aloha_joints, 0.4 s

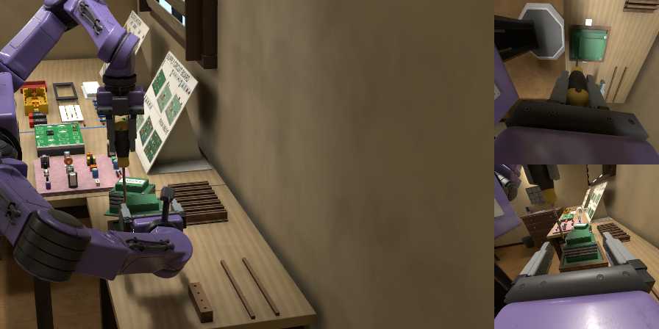R joints 82 76 68 122 22 -52 68, 380 -99 922, 2 100 0, 100 -2 0, 94. L joints 136 18 76 109 -19 -95 12, 340 -19 1041, 0 0 -100, 99 -16 0, 32. Torso joints 676. Base. Camera 120 -1618 1591, 28 90 -35, 96 -29 2
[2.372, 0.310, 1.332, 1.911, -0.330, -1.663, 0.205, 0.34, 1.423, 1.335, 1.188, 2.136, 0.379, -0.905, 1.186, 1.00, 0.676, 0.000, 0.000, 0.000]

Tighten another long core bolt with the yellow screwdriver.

[2.643, 0.210, 1.099, 1.910, -0.157, -1.454, 0.978, 0.00, 1.422, 1.335, 1.187, 2.136, 0.379, -0.905, 1.184, 1.00, 0.677, 0.000, 0.000, 0.000]
